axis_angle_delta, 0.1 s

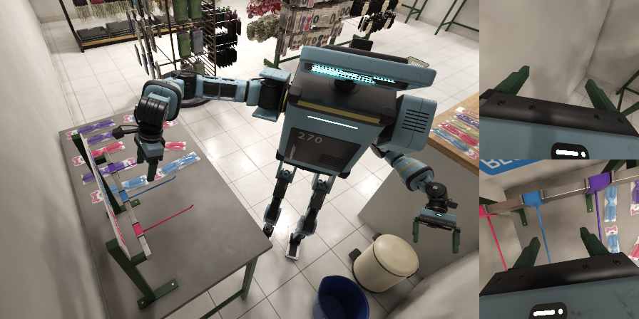R 490 -531 363, 27 -18 -95, -59 -81 -2, 79. L 277 482 142, 96 -2 -28, -8 -98 -19, 110. Base. Camera 896 -108 996, -65 -18 -74, -33 94 5

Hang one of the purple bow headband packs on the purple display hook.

right position: -5.2 -0.8 0.4; rotation: 0.23 -0.88 0.40 2.3
left position: 0.0 0.0 0.0; rotation: 0.00 0.93 0.38 0.1
base: 0.0 0.0 0.0
